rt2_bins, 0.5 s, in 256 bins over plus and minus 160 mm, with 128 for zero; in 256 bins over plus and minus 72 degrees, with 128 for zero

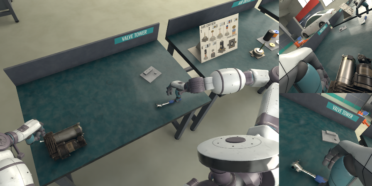R 648 -257 74, -4 13 -99, 97 -21 -7, 51, tips 21 22 153, 34 94 155, 9 94 155. L 814 538 166, 10 -15 -98, -55 82 -18, 0, tips 30 -55 100, 26 -60 154, 8 -54 93. Base. Camera 209 401 1134, 45 -37 -81, -58 -81 5

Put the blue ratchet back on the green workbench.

0 128 128 154 128 128 128 144 128 128 128 128 128 128 128 128 128 128 128 128 128 128 128 255 128 128 128 128 128 128 128 128 128 128 128 128
